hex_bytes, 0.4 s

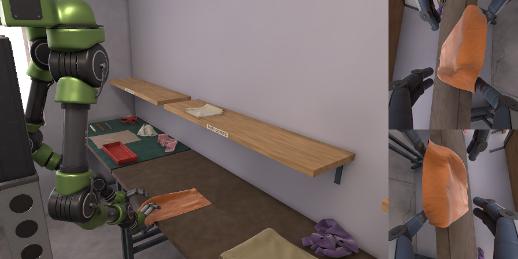R -180 813 1152, 51 29 81, 26 -95 17, 75, tips 0 -47 145, 12 45 147, -12 45 147. L -242 812 1248, 94 28 16, -26 95 -17, 74, tips 0 47 145, 12 -45 147, -12 -45 147. Base. Camera 1607, 0 33 94, 100 0 0

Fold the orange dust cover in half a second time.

8318A57A68008008006718008008008008008008008008008227587B180080080067F800800800800800800800800800800800800
